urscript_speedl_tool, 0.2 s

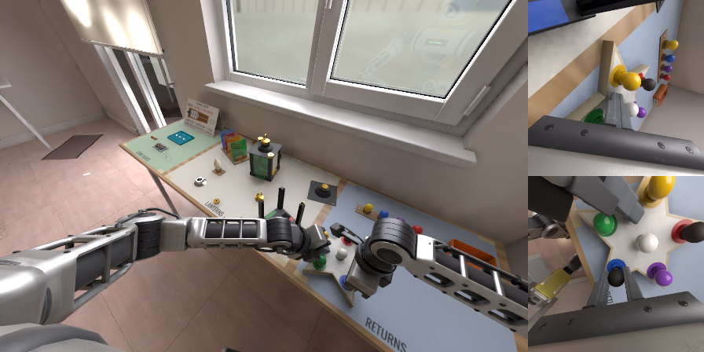R 223 499 151, 0 100 1, 61 -1 79, 26. L 182 516 238, 71 69 14, 68 -73 7, 0. Base. Camera 555, 0 68 74, 100 0 0

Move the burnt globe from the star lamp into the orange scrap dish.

speedl(in_tool([-0.007, -0.003, -0.037, 0.00, 0.00, 0.00]), a=5) # right
rq_move(253) # right
speedl(in_tool([0.000, 0.000, 0.000, 0.00, 0.00, 0.00]), a=5) # left
rq_move(255) # left
set_base([0.000, 0.000, 0.00])
